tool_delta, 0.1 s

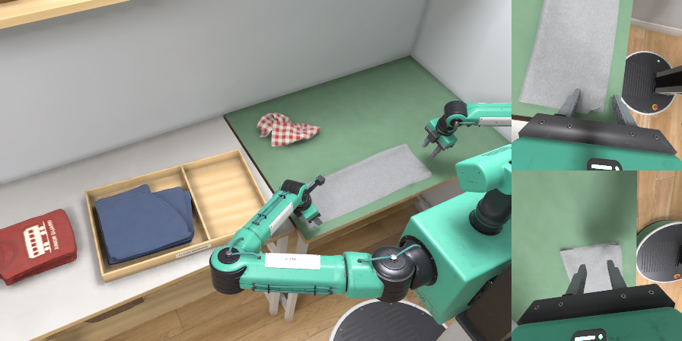R 689 1282 1197, -9 99 12, 44 14 -88, 40. L 237 1343 934, 42 88 21, 44 0 -90, 61. Base. Camera 2166, 2 76 64, 100 -3 0

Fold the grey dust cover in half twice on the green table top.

R500500500 L500500500500494500482 B500500500
